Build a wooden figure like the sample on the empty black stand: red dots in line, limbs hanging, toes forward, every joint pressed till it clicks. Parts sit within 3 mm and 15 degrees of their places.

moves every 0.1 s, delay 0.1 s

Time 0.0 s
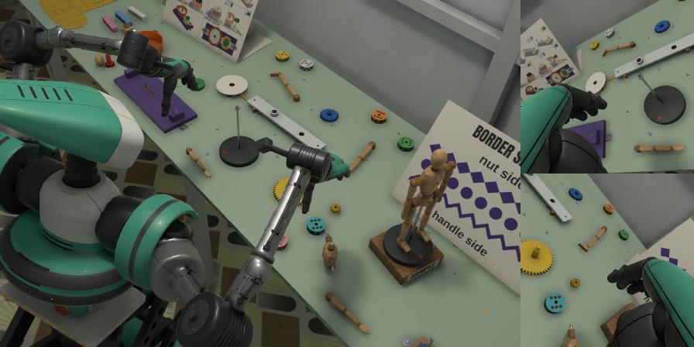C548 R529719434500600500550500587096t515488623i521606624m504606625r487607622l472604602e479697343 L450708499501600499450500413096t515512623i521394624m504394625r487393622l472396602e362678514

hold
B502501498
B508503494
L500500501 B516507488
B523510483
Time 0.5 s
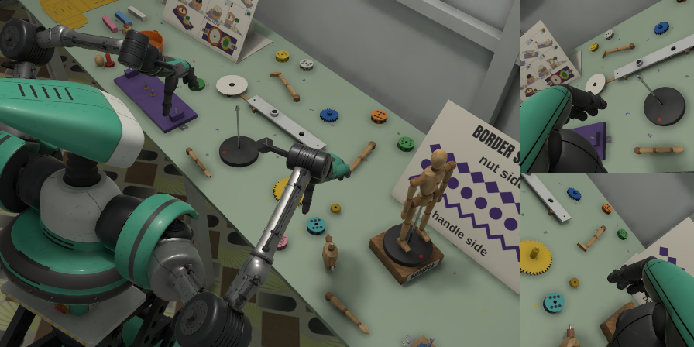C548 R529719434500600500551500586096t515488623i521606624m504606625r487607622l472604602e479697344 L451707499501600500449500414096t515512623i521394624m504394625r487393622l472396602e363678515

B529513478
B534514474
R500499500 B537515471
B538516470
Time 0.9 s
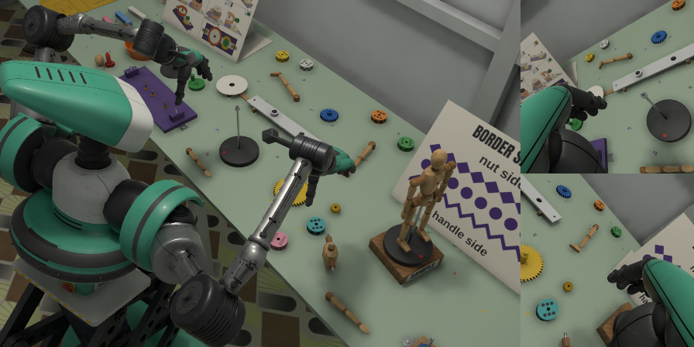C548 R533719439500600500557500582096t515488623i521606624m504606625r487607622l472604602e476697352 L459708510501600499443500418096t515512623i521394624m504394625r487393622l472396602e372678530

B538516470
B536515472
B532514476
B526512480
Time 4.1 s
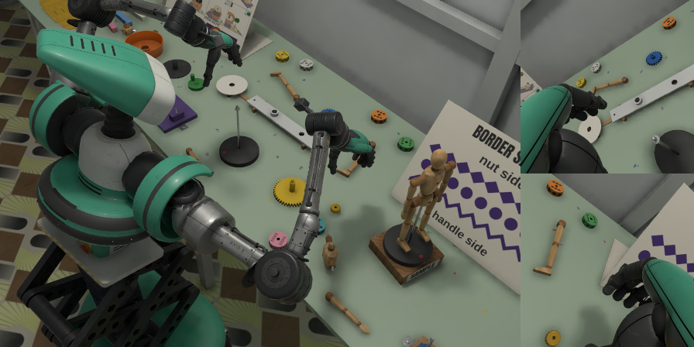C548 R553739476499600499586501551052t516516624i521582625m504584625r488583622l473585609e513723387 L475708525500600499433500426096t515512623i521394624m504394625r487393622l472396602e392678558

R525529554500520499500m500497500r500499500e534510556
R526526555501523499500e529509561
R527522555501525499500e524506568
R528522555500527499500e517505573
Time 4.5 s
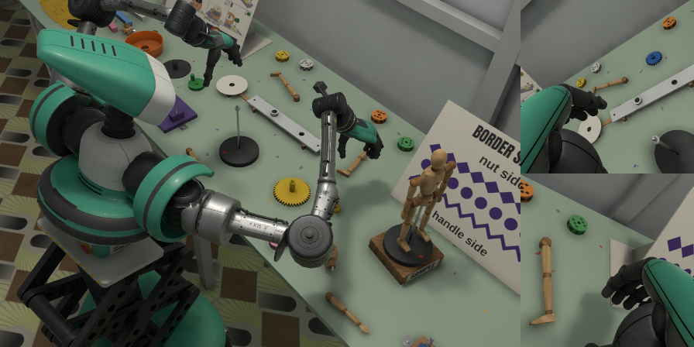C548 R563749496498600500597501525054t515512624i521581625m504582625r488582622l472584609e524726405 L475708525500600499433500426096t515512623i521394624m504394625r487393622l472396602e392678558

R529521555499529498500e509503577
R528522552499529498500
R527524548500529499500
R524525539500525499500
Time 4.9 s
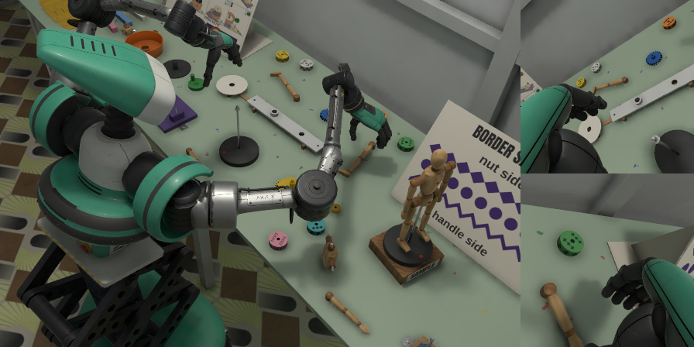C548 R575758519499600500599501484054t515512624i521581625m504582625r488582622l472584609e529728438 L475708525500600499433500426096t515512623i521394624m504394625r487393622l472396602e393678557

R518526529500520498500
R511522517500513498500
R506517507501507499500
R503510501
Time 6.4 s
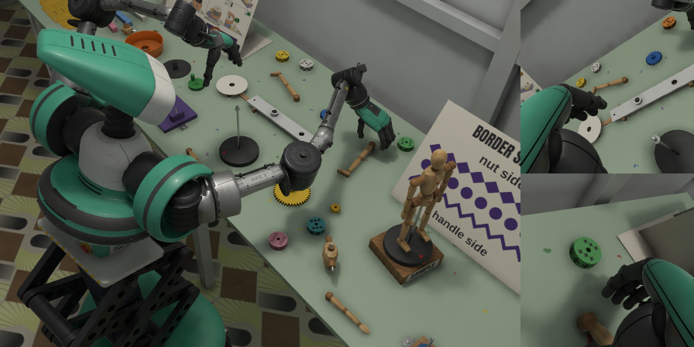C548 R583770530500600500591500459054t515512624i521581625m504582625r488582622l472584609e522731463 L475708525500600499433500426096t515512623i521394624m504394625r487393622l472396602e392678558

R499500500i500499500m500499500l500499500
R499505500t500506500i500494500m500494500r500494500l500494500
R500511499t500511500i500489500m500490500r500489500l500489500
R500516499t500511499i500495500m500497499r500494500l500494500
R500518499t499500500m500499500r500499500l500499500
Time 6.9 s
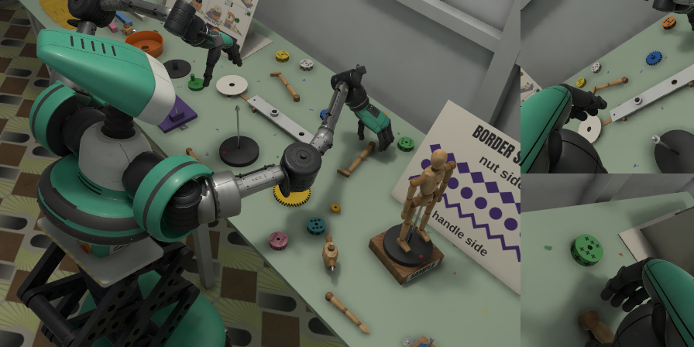C548 R583772530500600500591500459043t515517625i521575625m504576625r488576622l472578609e522732463 L475708525500600499433500426096t515512623i521394624m504394625r487393622l472396602e392678558

R500513499t500501500i500498500m500497500r500498500l500498500
R500505500t501512498i500492499m500495500
R499502500t503530491i500484496m500492498
Rt504537485i499478494m500489497
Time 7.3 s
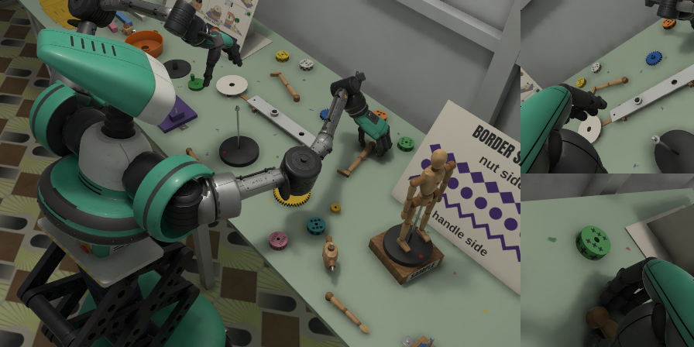C548 R583777529500600500591500458032t515524624i521571625m504572625r488573622l472574609e522734462 L475708525500600499433500426096t515512623i521394624m504394625r487393622l472396602e392678558

Rt499488503i500505502m500501501
Rt499482504i500505502
Rt500480504i500506501
Rt500492501
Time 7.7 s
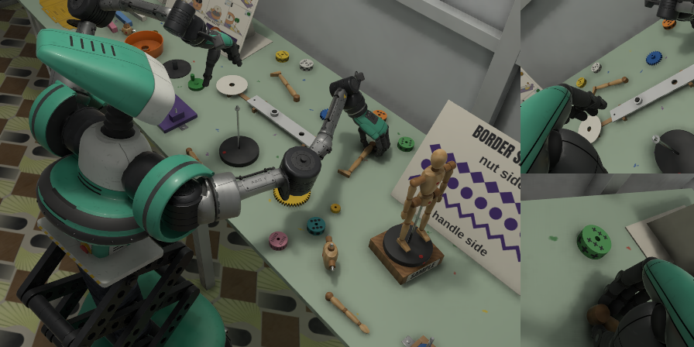C548 R582777530500600501591500459029t515524624i521567625m504570625r488572622l472573609e522734462 L475708525500600499433500426096t515512623i521394624m504394625r487393622l472396602e392678558

Rt500506500i500497500m500496500r500496500l500496500 L499500500500501500500
R501502499m500495500r500495500l500495500 L495500502499503500500
Ri500495500m500495500r500495500l500495500 L490500505498507499500
R501503499t500506500i500494500m500495500r500495500l500495500 L483500510496512498500
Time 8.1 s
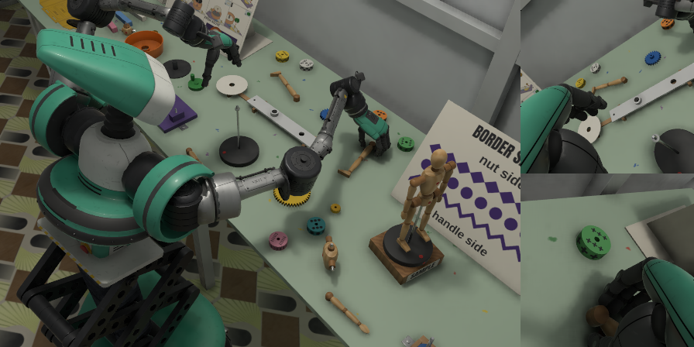C548 R583777529500600501591500459026t515526625i521567626m504566625r488568622l472569609e522734462 L473708525500600498431499428096t515512623i521394624m504394625r487393622l472396602e390680560

R502503499t500506500i500495500m500495500r500495500l500495500 L476500513495516498500
Rt500506500i500494500m500495500r500494500l500495500 L472500515493519498500
Rt500507500i500493500m500495500r500494500l500495500 L470501516492520498500
Rt501502500i500498500m500495500r500494500l500495500 L470501517492521499500e459530516
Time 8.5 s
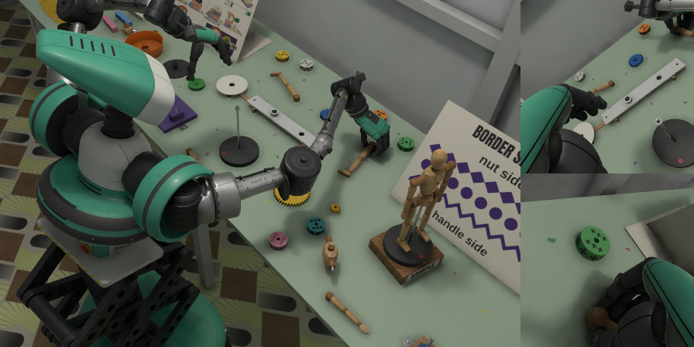C548 R583777529500600501591500459017t514529625i521562626m504560625r488561622l472563609e522734462 L463708531503599490415497447096t515512623i521394624m504394625r487393622l472396602e374691570

Rt501502499i500499499m500495500r500494500l500495500 L470501517493521500500
Rm500494500r500494500l501495500 L470500516493521500500
Rt501507498i500496499m500499499l501495500 L472501515493520500500
Rt501515496i500492498m500499498 L476501514493518501500
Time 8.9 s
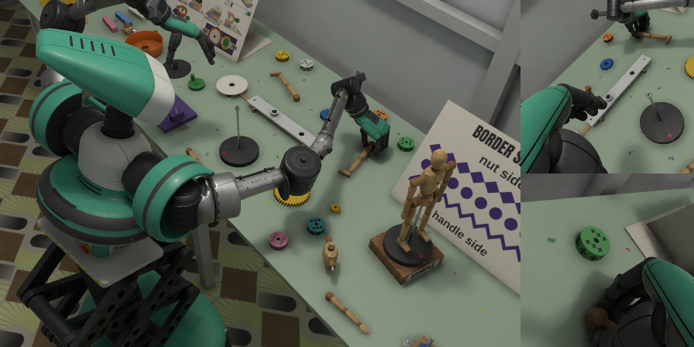C548 R583777529500600501591500459015t515529625i521562626m504555626r488554622l472557609e522734462 L451709536499598481404494472096t515512623i521394624m504394625r487393622l472396602e362700574

R500500499t502522494i499489497m500497498 L481501511495514501500
R500494499t502524492i499487496m500495498r500497498 L488500507497509501500
R500484500 L494499504498505501500
R499470500500499500500i500485495m501494497r501496498e501484500 L497500501
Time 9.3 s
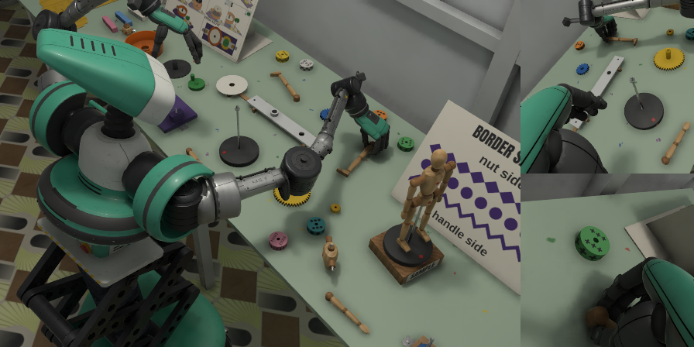C548 R583776529500600500591500459012t515532625i521562626m504556625r487553622l473554609e522734462 L443709541494596474401492493096t515512623i521394624m504394625r487393622l472396602e355707574

R496460499501498500500t501521493e504481495
R489454496502495500500e507483484 Le498498500
R479453493504491500500e511487473
R469452490507486500500e513489463
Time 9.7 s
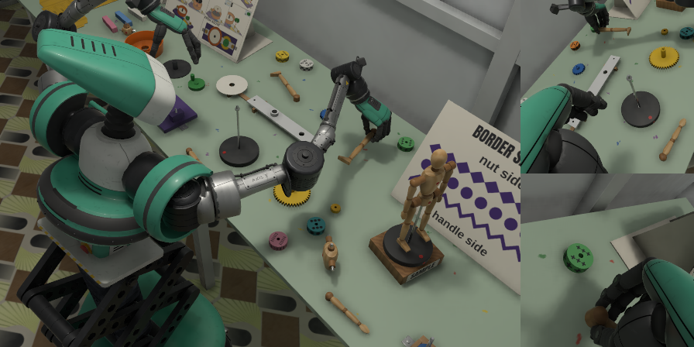C548 R580759528500600502593500464012t515532625i522561626m505556625r488553622l473554609e525726456 L442709541493596473401491495096t515512623i521394624m504394625r487393622l472396602e355707574

R460454487508482501500
R455456486509478502500
R452458485510476503500
R450461484511475504500
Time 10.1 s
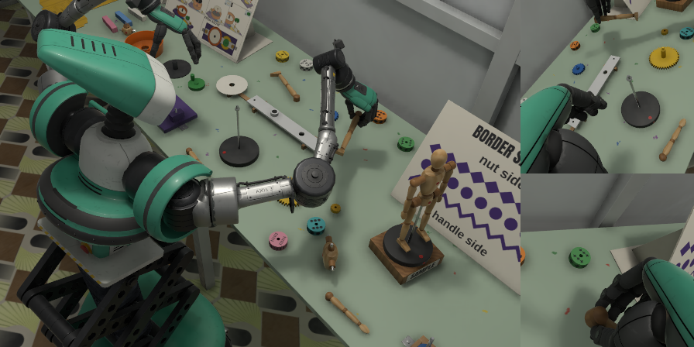C548 R565742524499599513599503487012t515532625i522561626m505556625r488553622l473554609e529724442 L442709541493596473401491495096t515512623i521394624m504394625r487393622l472396602e355707574

R448463484511474505500e501498461
R447467484512471507500e499498463
R446470484512469508500e497500465
R445473483511468510500e496503468 L500499500
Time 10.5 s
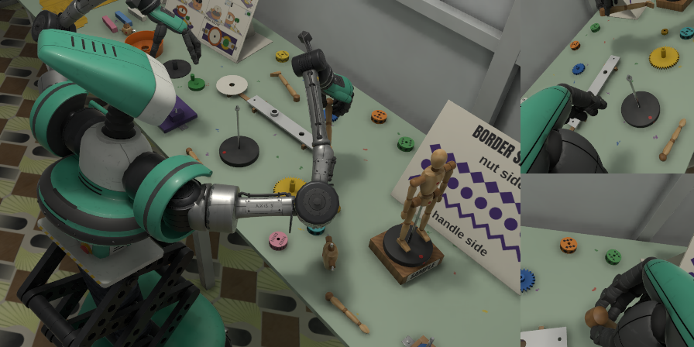C548 R543727518486596526596507526012t515532625i522561626m505556625r488553622l473554609e529724425 L442709541493596473401491495096t515512623i521394624m504394625r487393622l472396602e355708574

R444475484511467512500e495502473
R443477485510466513500
R443477485509465514500
R444477485507466515500
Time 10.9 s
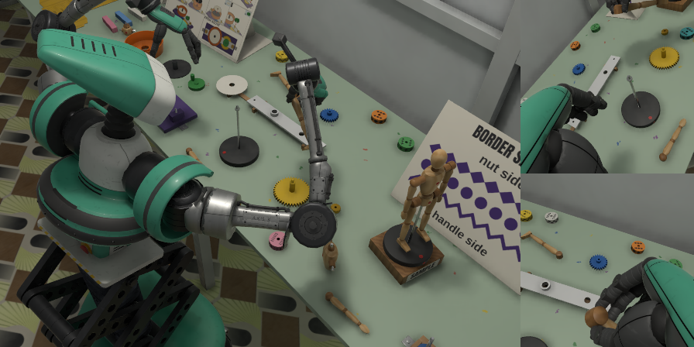C548 R518716511459587527572512568012t515532625i522561626m505556625r488553622l473554609e527724414 L442709541493596474401491495096t515512623i521394624m504394625r487393622l472396602e355707574

R446476487505468515500
R451478489503471514500
R459481491502475512500
R471487493501482509500
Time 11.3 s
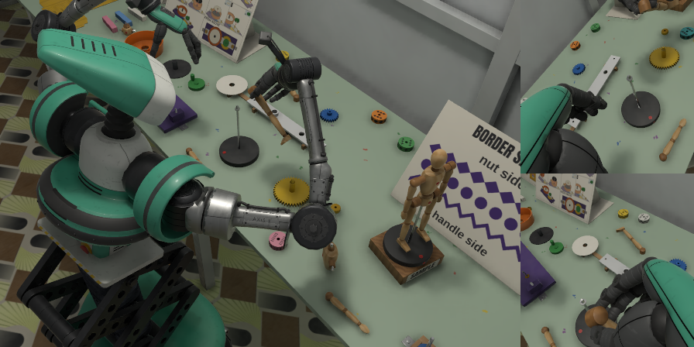C548 R492706504433574505526517595012t515532625i522561626m505556625r488553622l473554609e528726419 L442709541493596474401491495096t515512623i521394624m504394625r487393622l472396602e355707574

R483492496501490506500
R493496498500495503500
hold
R499500500
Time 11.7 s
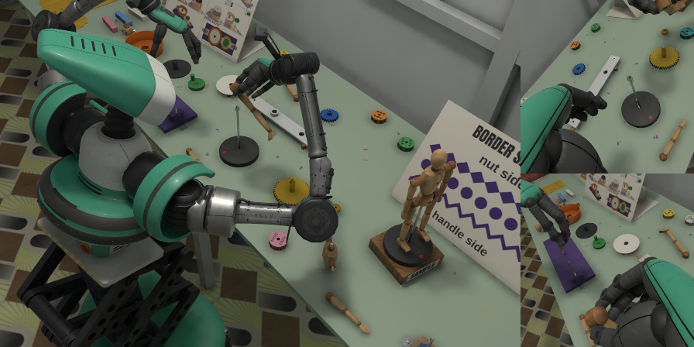C548 R485703502429570496512517598012t515532625i522561626m505556625r488553622l473554609e528727421 L442709541493596474401491495096t515512623i521394624m504394625r487393622l472396602e355707574

hold
R500500500 B500501498
B497504490
B493510477
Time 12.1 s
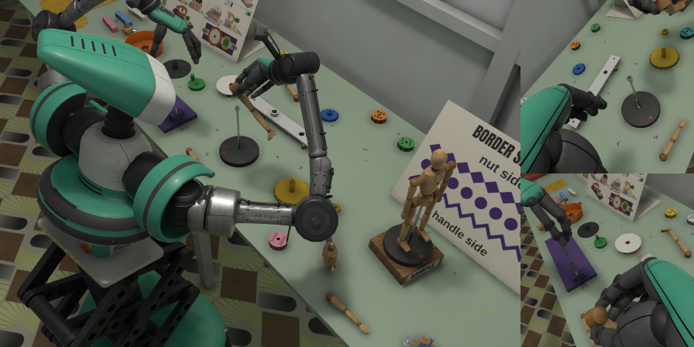C548 R485703502428570496512518598012t515532625i522561626m505556625r488553622l473554609e528727421 L442709541493596474401491495096t515512623i521394624m504394625r487393622l472396602e355707574

B489517463
B486523450
B484528439
B482532431
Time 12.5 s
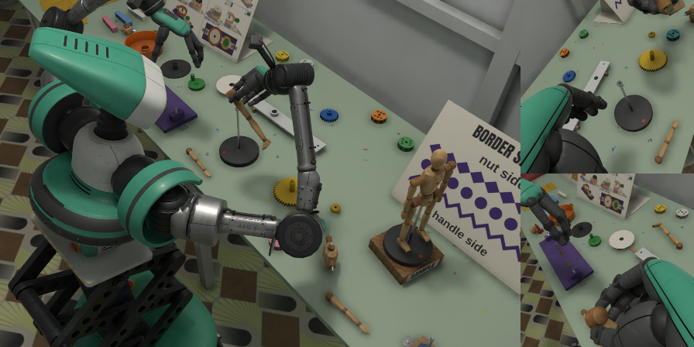C548 R483703494428569503522518596012t515532625i522561626m505556625r488553622l473554609e517727410 L444709538490596474401491505096t515512623i521394624m504394625r487393622l472396602e360707580

B481533427
B480534426
B480533427
B482531432
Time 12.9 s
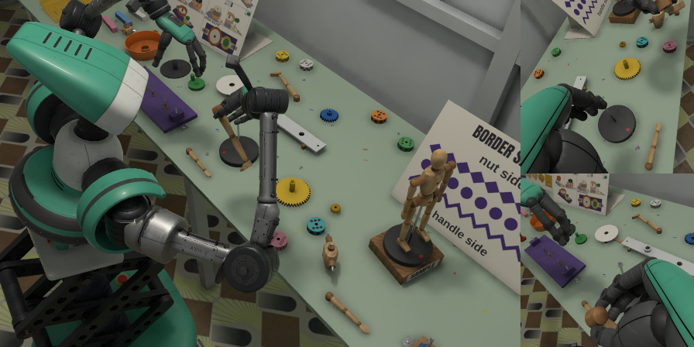C548 R474703480431570518541518589012t515532625i522561626m505556625r488553622l473554609e490727389 L445709530485596477404491526096t515512623i521394624m504394625r487393622l472396602e373707589

B484527441
B487522451
B490516464
B494510479
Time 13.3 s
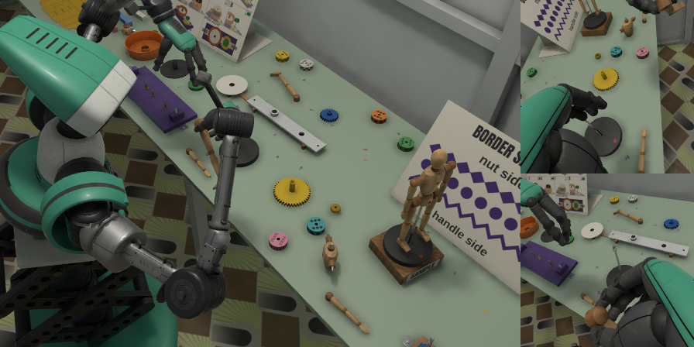C548 R465703469435570530557518580012t515532625i522561626m505556625r488553622l473554609e465727377 L445709524481596480410491543096t515512623i521394624m504394625r487393622l472396602e385707594

hold
hold
Rt500521493
hold
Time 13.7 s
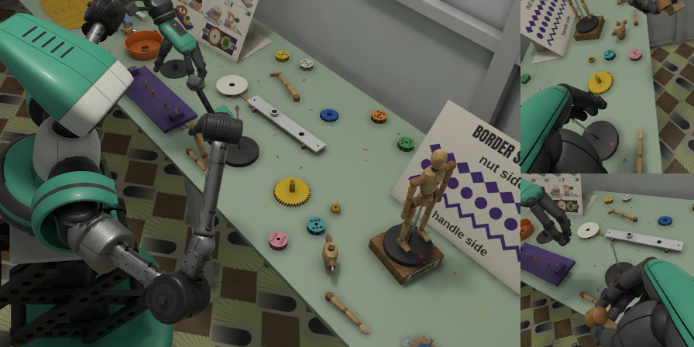C548 R463703467436570533560518578012t515532625i522561626m505556625r488553622l473554609e459727375 L445709522480596481412491546096t515512623i521394624m504394625r487393622l472396602e387707595

hold
hold
hold
hold
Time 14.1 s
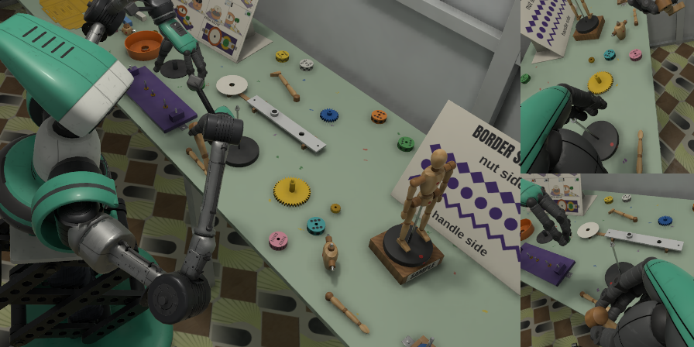C548 R463703467436570533560518578012t515532625i522561626m505556625r488553622l473554609e459727375 L445709522480596481412491546096t515512623i521394624m504394625r487393622l472396602e387707595

L496502507500498500500t500496501i500504501m500504500r500505500l500503502
L491505517500496500500t500490501i500510501m500510500r500510500l500507504
L485510530501493499500t500489501i500512501m500512500r500512500l500509504
L480514542501490499500t500487500i500512500m500512500r500512500l501509504
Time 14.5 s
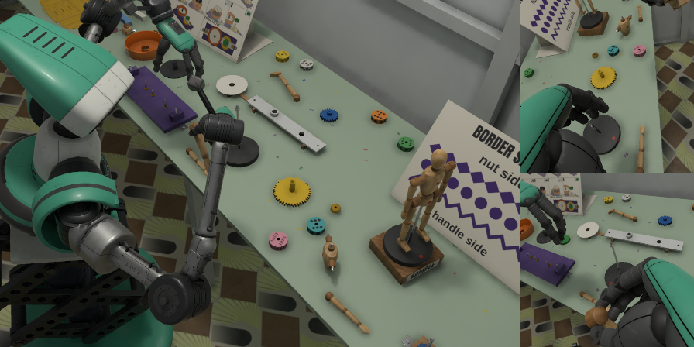C548 R463703467436570533560518578012t515532625i522561626m505556625r488553622l473554609e459727375 L442712529482596480409491541084t515503624i521405626m504403625r488403622l472403606e380711597

L475517550501487499500t500497500i500499500m500501500r500506500l500505502
L473518555501486499500t500493500i500503500m500502500r500506500l500505502
L472518557502485499500t500497500i500502500m500503500r500502500l500504501
Ri498485494 L472518557502485499500t500496500m500505500r500503500
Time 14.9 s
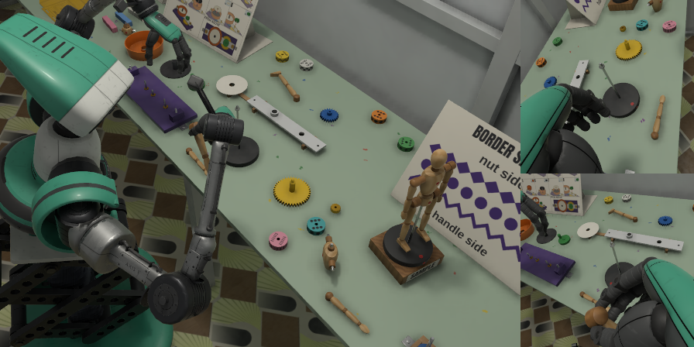C548 R463703467436570533560518578012t515532625i522561626m505556625r488553622l473554609e459727375 L432720552488597479402492521070t515494624i521410626m504408625r488411622l472410609e354721598

L473519556502485499500i500504500m500505500e449520485
L474520557502484500500t500494500i500502500m500501500
L475520557502483500500t500486500i500506500m500502500
L475521557503482500500t500499500i500499500m500501500
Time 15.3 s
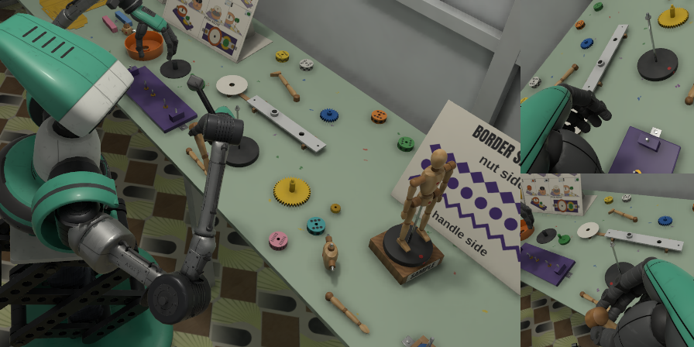C548 R463703467436570533560518578012t515531625i521561626m505556625r488552621l473554609e459727375 L422727573493597478400493500063t515490625i521413626m504412625r488413622l472411609e337728593

L475520557503482500500t500505500i500500499
L476520557503482500500i500499500e475511481
L477521558504481500500e482509484
L477521558504480501500e483507485
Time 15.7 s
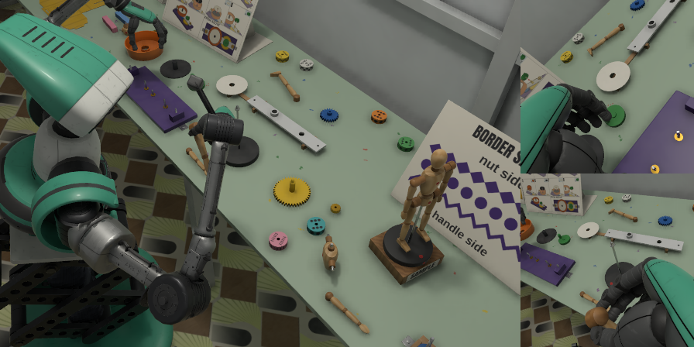C548 R463703467436570533560518578012t515531625i521561626m505556625r488552621l473554609e459727375 L411737601500598482405494470064t515492625i521413626m504413625r488413622l472411609e321734582

L477521558503479501500e489502489
L477520558504479501500e492500492
L477520558504478501500e494499494
L477518558504478501500e496495497
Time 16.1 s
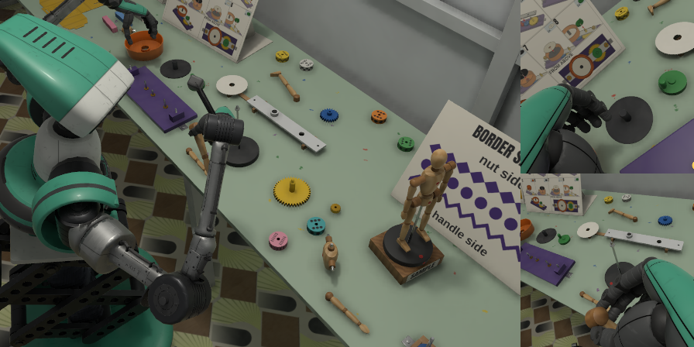C548 R463703467436570533560518578012t515531625i521561626m505556625r488552621l473554609e459727375 L401745626504599487419495442064t515492625i521414626m504413625r488413622l472411609e317734578

L477517558504478502500e500495501
L477515558504477502500e504495505
L476515558504477502500e507495507
L476513558504477503500e511493511
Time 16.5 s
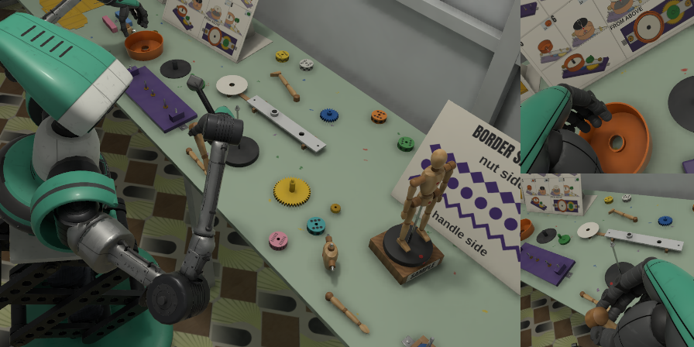C548 R463703467436570533560518578012t515531625i521561626m505556625r488552621l473554609e459727375 L392751648505600492439496421064t515492625i521414626m504413625r488413622l472411609e318732579

L476510558504477503500e514493513
L476509558504477503500e519493517
L476510554503478503500
L479511549503481503500
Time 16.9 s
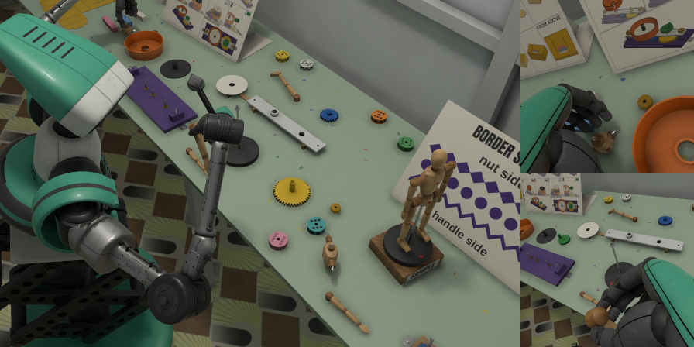C548 R463703467436570533560518578012t515531625i521561626m505556625r488552621l473554609e459727375 L381756673502600497468498405064t515492625i521414626m504413625r488413622l472411609e323730584

L485513537503485503500
L492514525502490502500
L497512512502495501500
L500508504
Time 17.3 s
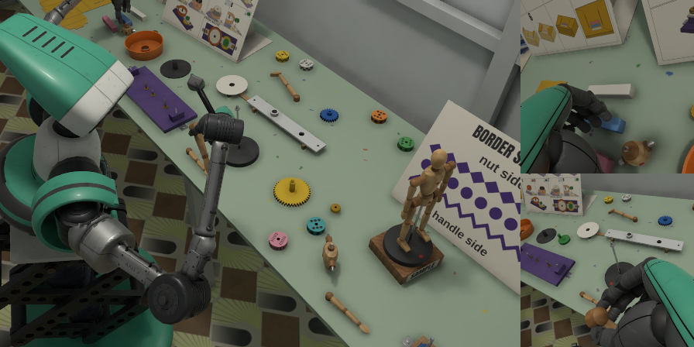C548 R463703467436570533560518578012t515531625i521561626m505556625r488552621l473554609e459727375 L375762687500600499487499401064t515492625i521414626m504413625r488413622l472411609e331727590

L501504501
hold
hold
hold
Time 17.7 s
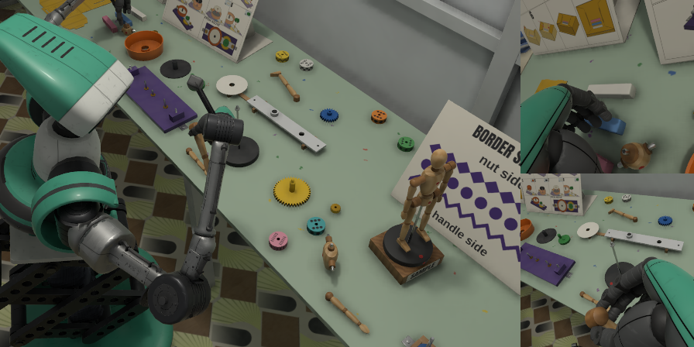C548 R463703467436570533560518578012t515531625i521561626m505556625r488552621l473554609e459727375 L375764687500600500487500401064t515492625i521414626m504413625r488413622l472411609e332728590

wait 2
L501501498t500495500i500504500m500506500r500506500l500507500
L501504497t500490500i500510500m500511500r500511500
L501511497t500497500i500501500m500501500r500505500l500504500
L501518498t500490499i500504499m500502499r500504500l500504500
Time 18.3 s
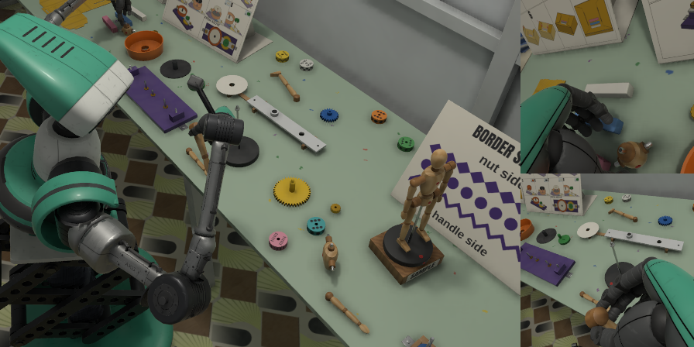C548 R463703467436570533560518578012t515531625i521561626m505556625r488552621l473554609e459727375 L375765686500600500487500401050t515486625i521420626m504421625r488421622l472418609e331728590

L501522499500499500500t500498500i500504500m500504500r500502500l500504500
L500522500t500497500i500505500m500505500
L500517500t500499500i500501500m500500501
L499509500t500489498i500505499m500501499r500501500
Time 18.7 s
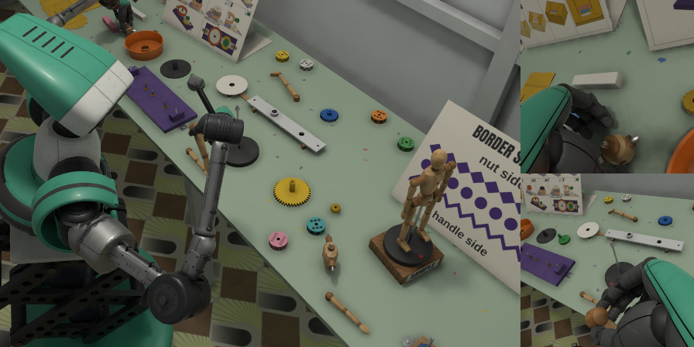C548 R463703467436570533560518578012t515531625i521561626m505556625r488552621l473554609e459727375 L376774686499600500488500401044t515482624i521424626m504423625r488423622l472421609e330728589

L499503500t499500500i500501500m500501500
L499502500t500503500m500501500
hold
hold
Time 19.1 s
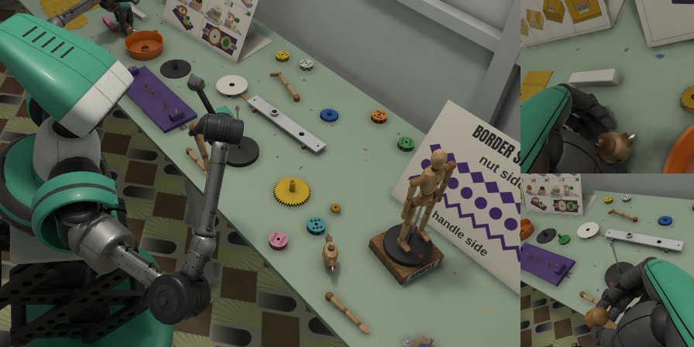C548 R463703467436570533560518578012t515531625i521561626m505556625r488552621l473554609e459727375 L376775686500600500488500401041t515481624i521425625m504424625r488424622l472421609e330728589

Lt500498500i500503500m500502500r500503500l500504500
L500501500t500496500i500505500m500504500r500505500l500506500
Rt499521493i500486495m500495498 L500501500499501500500i500505500m500504500r500505500l500506500e500503499
Lt500496500i500505500m500504500r500505500l500506500e501505500
Li500505500m500504500r500505500l500505500
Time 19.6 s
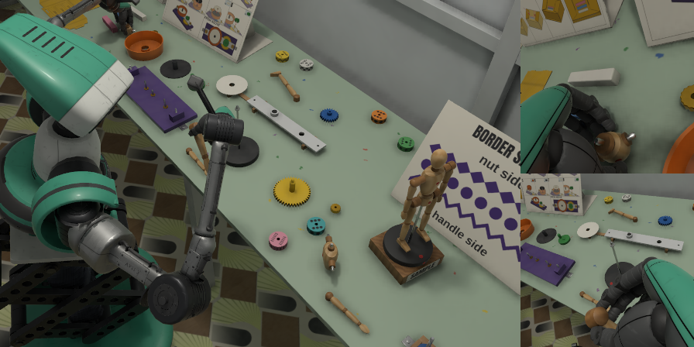C548 R463703467436570533560518578012t515531625i521561626m504556625r488552621l473554609e459727375 L376776686500600500488500401035t515479624i521429625m504427625r488428622l472427609e330728589

Lt500497500i500505500m500504500r500505500l500505500
Lt500497500i500503500m500504500r500505500l500505500
L500498499t500501500i500500499m500504500r500505500l500505500
L500494499m500504500r500505500l500505500
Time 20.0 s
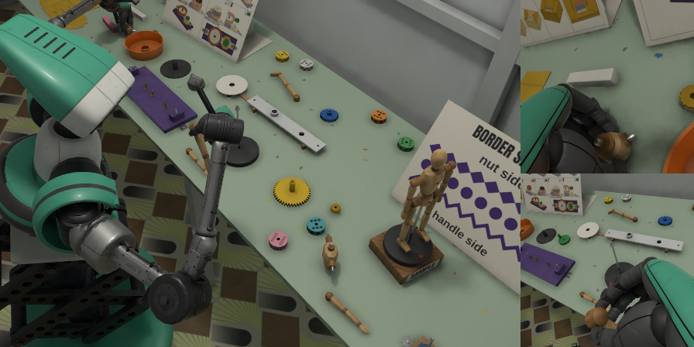C548 R463703467436570533560518578012t514531625i522561626m504556625r488553622l473554609e459727376 L376776686500600500487500401029t515476624i521433626m504432625r488434622l472434609e330729589

L500489500m500504500r500505500l500505500
L500479500i500499500m500504500r500505500l500505500
L501469498500501500500i500498501m500504500r500505500l500505500
L506464492500503500500m500504500r500505500l501505500
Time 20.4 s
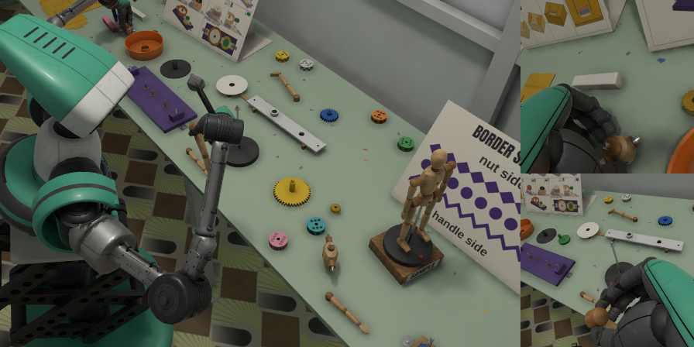C548 R463703467436570533560518578012t514531625i522561626m504556625r488553622l473554609e459727375 L376771686500600500487500401027t515478624i521433625m504437625r488441622l472440609e330729589

L512464484500505500500m500505500r500505500l501505500
L520470471500508500500m500505500r500505500
L527477461500511500500m500505500l500502500
L533482453499512500500m500505500e488505491
